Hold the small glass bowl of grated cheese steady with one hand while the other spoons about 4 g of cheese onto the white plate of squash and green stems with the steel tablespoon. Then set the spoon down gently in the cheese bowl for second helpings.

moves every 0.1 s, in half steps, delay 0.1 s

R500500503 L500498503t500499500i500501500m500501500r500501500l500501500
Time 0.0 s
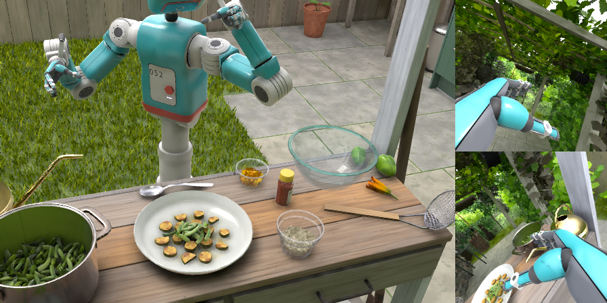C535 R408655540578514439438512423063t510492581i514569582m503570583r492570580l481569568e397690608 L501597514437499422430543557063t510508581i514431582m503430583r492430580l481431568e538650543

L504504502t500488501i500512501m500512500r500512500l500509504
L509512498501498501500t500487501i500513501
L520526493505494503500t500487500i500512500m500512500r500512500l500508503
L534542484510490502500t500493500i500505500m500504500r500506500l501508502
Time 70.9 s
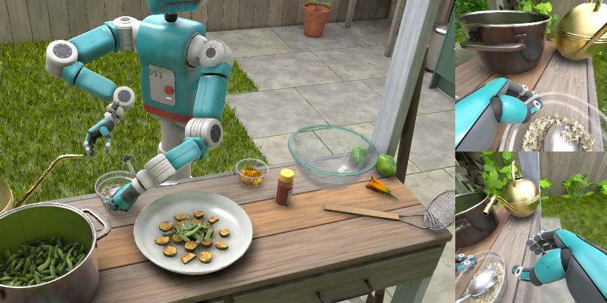C535 R427698530520556420402517488032t510509582i514552582m503552583r492553581l482554572e395656577 L438714496433564538535483592000t512472581i514465583m503469582r493471580l482470572e496690546

hold
hold
hold
Lt503468473i498524483r500503498
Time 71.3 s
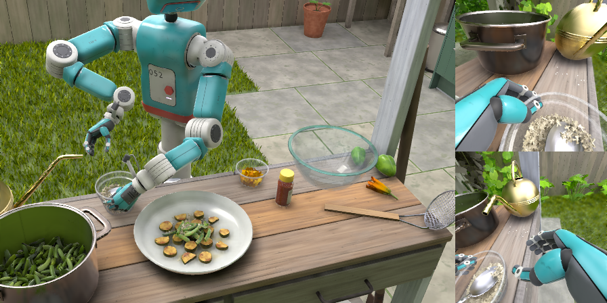C535 R427698530520556420402517488032t510509582i514552582m503552583r492553581l482554572e395656577 L438714496433564538535483592000t512472581i514465583m503469582r493471580l482470572e496690546

hold
hold
hold
hold
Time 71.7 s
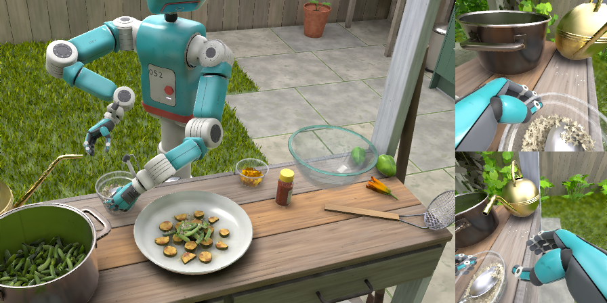C535 R427698530520556420402517488032t510509582i514552582m503552583r492553581l482554572e395656577 L438714496433564538535483592000t512472581i514465583m503469582r492471580l482470572e496690546

hold
hold
hold
hold
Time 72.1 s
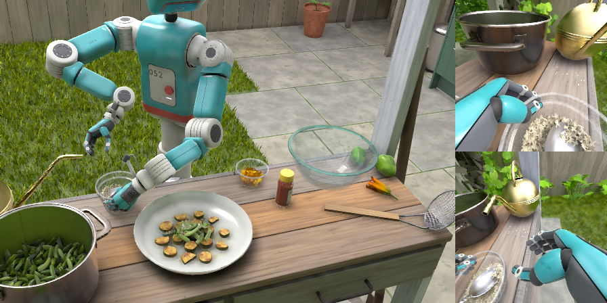C535 R427698530519556420402517489032t510509582i514552582m503552583r492553581l482554572e395656577 L438714496433564538535483592000t512472581i514465583m503469582r492471580l482470572e496690546

hold
hold
hold
Lt502468473i497524483
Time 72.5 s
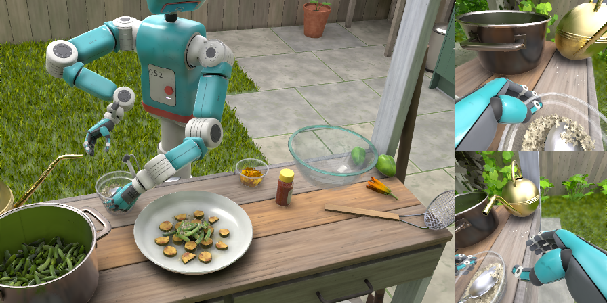C535 R427698530519556420402517488032t510509582i514552582m503552583r492553581l482554572e395656577 L438714496433564538535483592000t512472581i514465583m503469582r492471580l482470572e496690546

hold
hold
hold
hold
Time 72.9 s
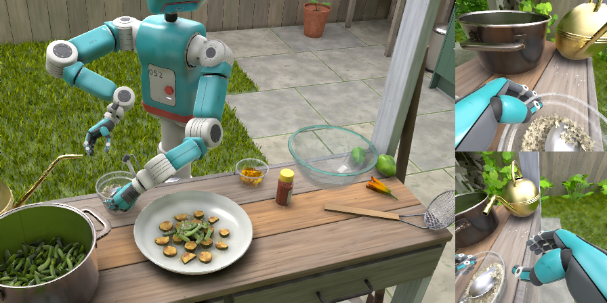C535 R427698530520556420402517488032t510509582i514552582m503552583r492553581l482554572e395656577 L438714496433564538535483592000t512472581i514465583m503469582r492471580l482470572e496690546

hold
hold
hold
hold
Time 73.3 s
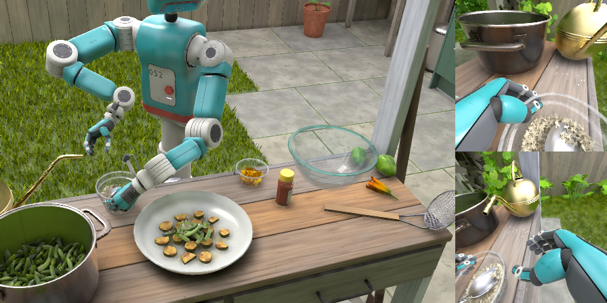C535 R427698530520556420402517488032t510509582i514552582m503552583r492553581l482554572e395656577 L438714496433564538535483592000t512472581i514465583m503469582r492471580l482470572e496690546

hold
hold
hold
hold
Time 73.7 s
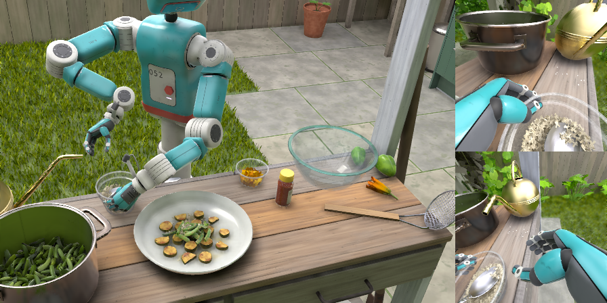C535 R427698530520556420402517488032t510509582i514552582m503552583r492553581l482554572e395656577 L438714496433564538535483592000t512472581i514465583m503469582r492471580l482470572e496690546

Lt501468474r500502499
hold
hold
L500496503
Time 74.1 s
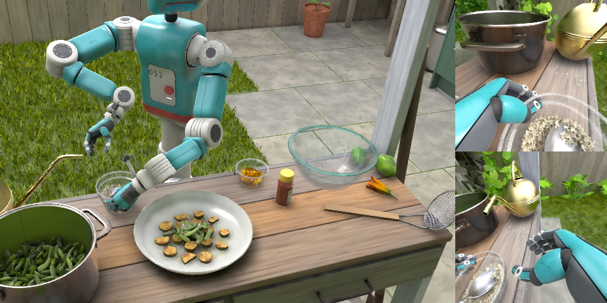C535 R427698530520556420402517488032t510509582i514552582m503552583r492553581l482554572e395656577 L438714496433564538535483592000t511472581i514465583m503469582r492471580l482470572e496690546

L500490503
L501482504501502499500
L501474504504500499500
L501466504506500498500m501513491r502505498
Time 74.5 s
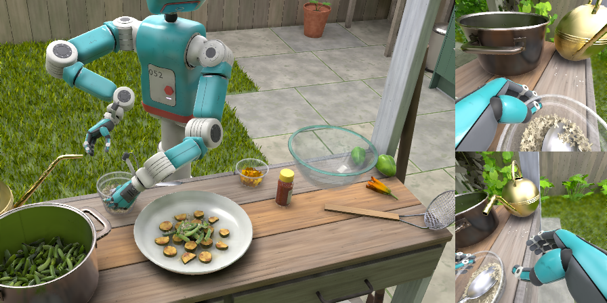C535 R427698530520556420402517489032t510509582i514552582m503552583r492553581l482554572e395656577 L438712496433564539536482592000t510472581i514466582m503468583r491469581l482470572e496690546

L501460504509500498500i497523484m501514490r502507497l501502499
L501458504509500498500i497522485r503509495l503504498
L501460501507500496500
L501464501507500496500
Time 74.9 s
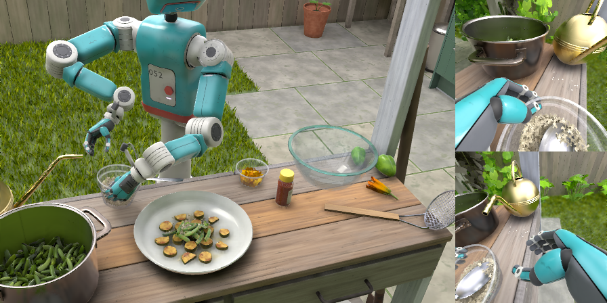C535 R427698530519556420402517488032t510509582i514552582m503552583r492553581l482554572e395656577 L438705496434563542535477591000t510473581i514466582m503468583r492468581l482470572e497688544

L501470504506500498500
L501478504504500499500r499507495l502501499
L501486504
hold
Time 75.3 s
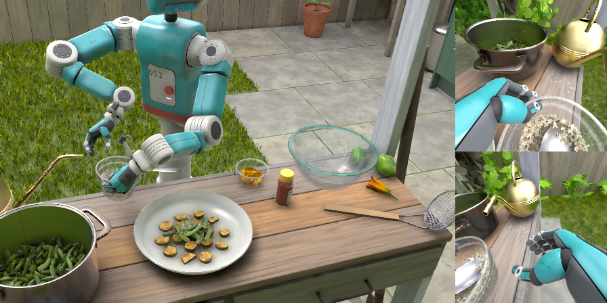C535 R427698530519556420402517488032t510509582i514552582m503552583r492553581l482554572e396656577 L438699496435562544535473590000t510473581i514466582m503468583r493468580l482470572e496686542

L501496504501500499500t504468474r501505497
hold
hold
hold
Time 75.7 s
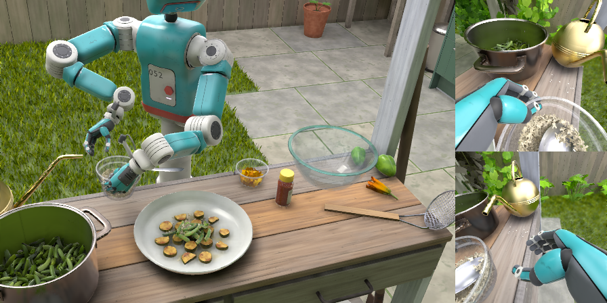C535 R427698530519556420402517488032t510509582i514552582m503552583r492553581l482554572e396656577 L438699496435562544535473590000t510473581i514466582m503468583r491468580l482469572e496685542

hold
hold
hold
hold
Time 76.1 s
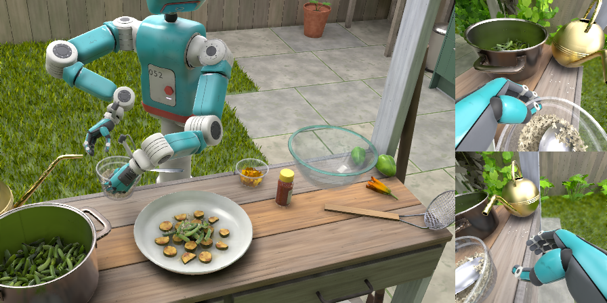C535 R427698530519556420402517488032t510509582i514552582m503552583r492553581l482554572e396656577 L438699496435562544535473590000t509473581i514466582m503468583r491468580l482469572e496685542

hold
hold
hold
hold
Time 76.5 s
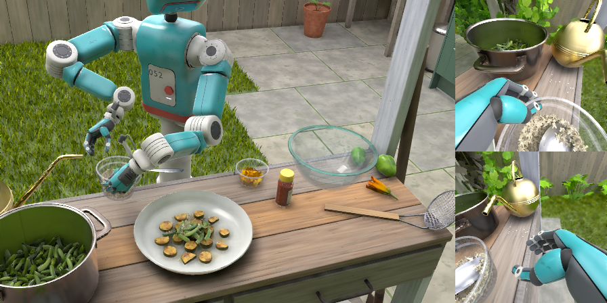C535 R427698530519556420402517488032t510509582i514552582m503552583r492553581l482554572e396656577 L438699496435562544535473590000t509473581i514466582m503468583r491468580l482469572e496685542

hold
hold
hold
hold
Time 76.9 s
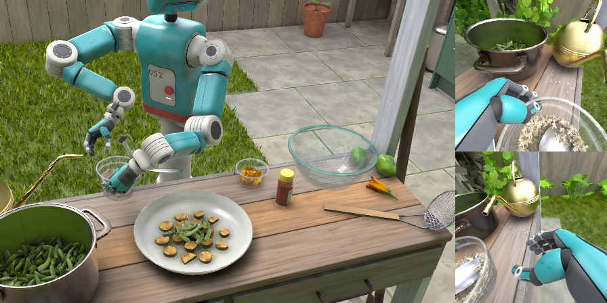C535 R427698530519556420402517488032t510509582i514552582m503552583r492553581l482554572e396656577 L438699496435562544535473590000t509473581i514466582m503468583r491468580l482469572e496685542

hold
hold
hold
hold
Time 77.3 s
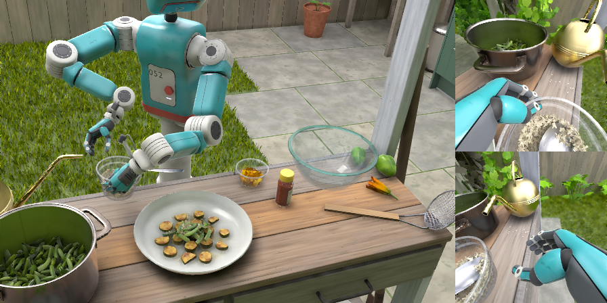C535 R427698530519556420402517488032t510509582i514552582m503552583r492553581l482554572e396656577 L438699496435562544535473590000t509473581i514466582m503468583r491468580l482469572e496685542

hold
hold
hold
hold
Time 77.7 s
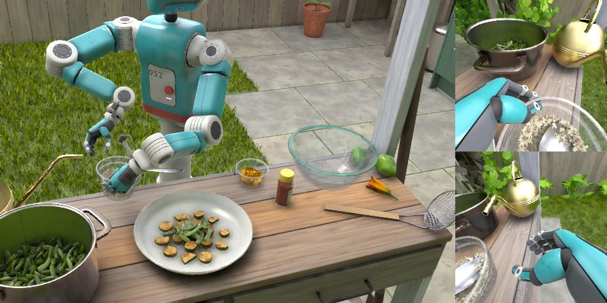C535 R427698530519556420402517488032t510509582i514552582m503552583r492553581l482554572e396656577 L438699496435562544535473590000t509473581i514466582m503468583r491468580l482469572e496685542

hold
hold
hold
Lt505468475m501515489
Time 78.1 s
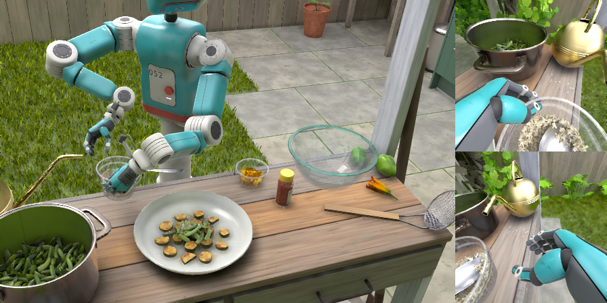C535 R427698530519556420402517488032t510509582i514552582m503552583r492553581l482554572e396656577 L438699496435562544535473590000t509473581i514466582m503468583r491468580l482469572e496685542

hold
hold
hold
hold
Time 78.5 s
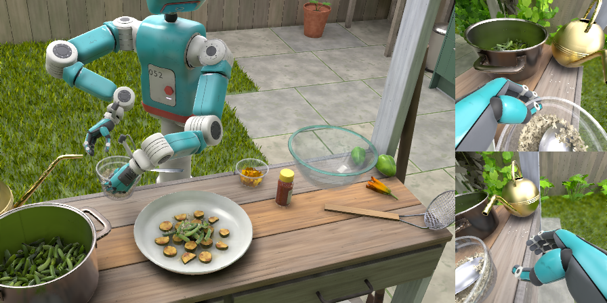C535 R427698530519556420402517488032t510509582i514552582m503552583r492553581l482554572e396656577 L438699496435562544535473590000t510473581i514466582m503468583r491468580l482469572e496685542

hold
hold
hold
hold
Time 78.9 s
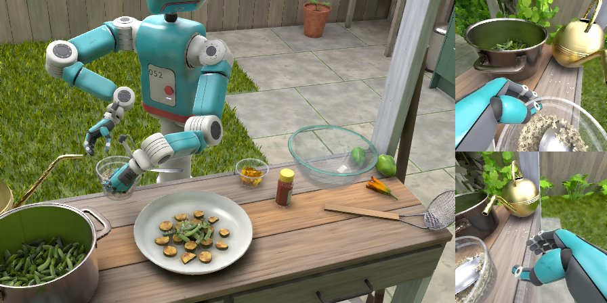C535 R427698530519556420402517488032t510509582i514552582m503552583r492553581l482554572e396656577 L438699496435562544535473590000t510473581i514466582m503468583r491468580l482469572e496685542

hold
hold
hold
hold
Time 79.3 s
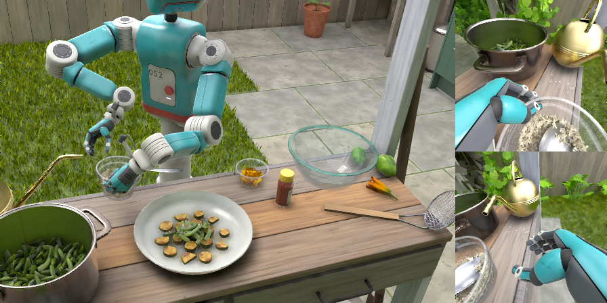C535 R427698530519556420402517488032t510509582i514552582m503552583r492553581l482554572e396656577 L438699496435562544535473590000t510473581i514466582m503468583r491468580l482469572e496685542

hold
hold
hold
hold
